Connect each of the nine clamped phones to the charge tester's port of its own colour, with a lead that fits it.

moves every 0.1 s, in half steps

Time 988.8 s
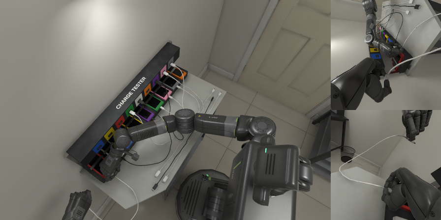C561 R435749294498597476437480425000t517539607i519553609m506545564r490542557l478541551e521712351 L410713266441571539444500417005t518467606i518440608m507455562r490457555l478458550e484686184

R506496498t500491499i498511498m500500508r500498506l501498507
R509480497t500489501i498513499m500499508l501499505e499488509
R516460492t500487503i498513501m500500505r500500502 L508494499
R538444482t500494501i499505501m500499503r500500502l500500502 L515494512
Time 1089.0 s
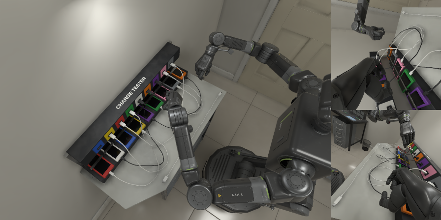C561 R553730429502598482436488424011t518528606i518565608m506543574r490541566l479539559e639705451 L499712377442571540444500417010t518471606i518435608m506457574r490460566l478460559e531705270

L502498499
hold
hold
B500500495
B501499481
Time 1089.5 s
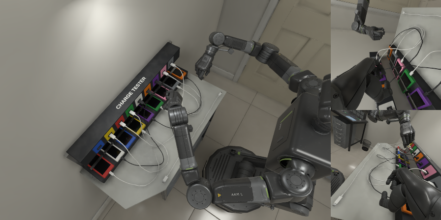C561 R554730430502598482435488425011t518528606i518565608m506543574r490541566l479539559e640705451 L499712378442571540443500418010t518471606i518435608m506457574r490460566l479461560e531705271

B502499464
B503499456
B502499461
B501499478
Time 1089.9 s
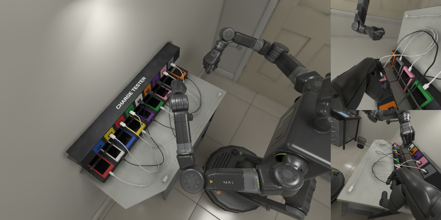C561 R566730440500598482427487432011t518528606i518565608m506543574r490541566l479539559e653705451 L506712395447571546434500425010t518471606i518435608m506457574r490460566l479461560e525705284

hold
hold
hold
hold
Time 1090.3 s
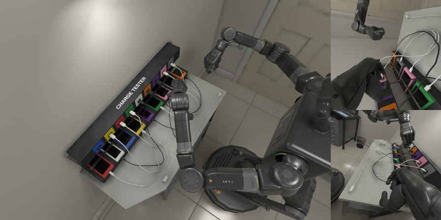C561 R566730440500598482427488433011t518528606i518565608m506543574r490541566l479539559e654705451 L506712394447571546434500425010t518471606i518435608m506457574r490460566l479461560e525705285

hold
hold
hold
hold
R503500493500506500500t500501500i500499500 L501500483500494500500t500501500i500499500
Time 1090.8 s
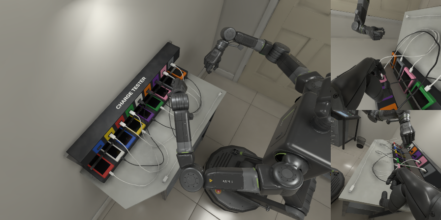C561 R566730440500598482427488433011t518528606i518565608m506543574r490541566l479539559e654705451 L506712395447571546434500425010t518471606i518435608m506457574r490460566l479461560e525705285

R506502491502512499500t500503499i500498499 L499504467500484500500
R508504487503518498500t501511495i502490495m500501498r500500498l500500498 L498508446500474500500
R512506485503524498500t500503500i500498500m500501500r500499500l500500501 L498510432500466500500
R514510481503530498500t501508497i501492497m500500498r500500499l500500499 L496510418500462500500
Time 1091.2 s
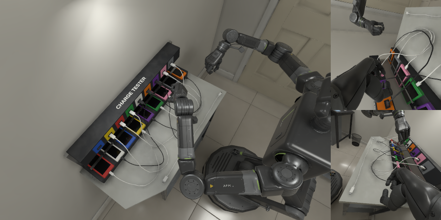C561 R567731439499599483421489440001t518536604i519559605m506544573r490541565l479539558e659705452 L505713386441571538446500416011t518472606i518434608m506457574r490460566l479461560e525706277

R515512480503532498500t499496503i499502503m500500501r500500501l500500501 L495512414500458500500
R514512478503534498500t500501499i500496499 L494512412500458500500
R515514480503534498500t499496502i499503502r500500501 L495514414500458500500
R515514480503536498500 L495514414500458500500
